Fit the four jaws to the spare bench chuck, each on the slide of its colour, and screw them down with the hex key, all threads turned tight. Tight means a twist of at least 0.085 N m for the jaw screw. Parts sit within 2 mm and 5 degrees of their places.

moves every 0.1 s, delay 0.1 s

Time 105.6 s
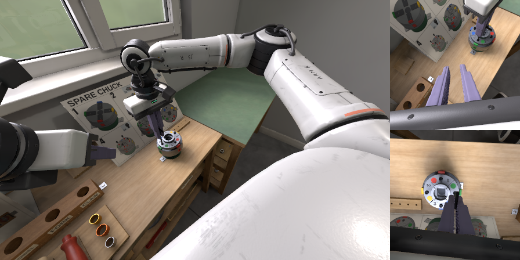C545 R469592338499600501425500434005e544523341 L446569302496584555600500506022e386542237

R500503500499555500500
R500503500499555500500
R501503500500555500500e500494499
R501503499500555500500
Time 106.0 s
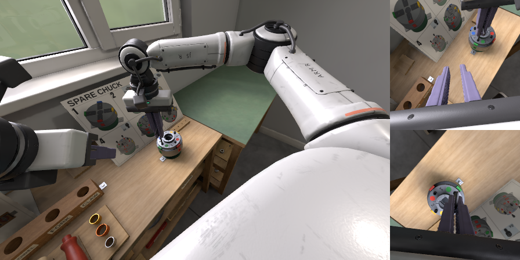C545 R469592339501600501401501510005e543522340 L446569303496584555600500506022e386542237

R500503499500555500500
R500503499500555500500
R500503499500555500500
R500503499500555501500e500493498
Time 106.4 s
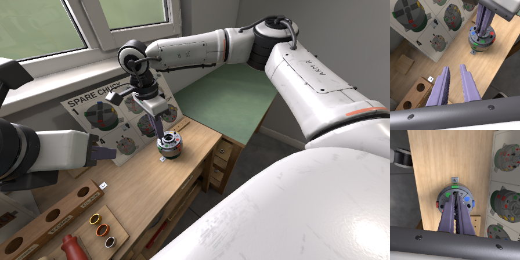C545 R469593338502600501440500580005e543520340 L447570302496584555600500506022e386542237

R500503499500555501500
R500503499499555500500
R500503499499555500500
R500503499500555500500
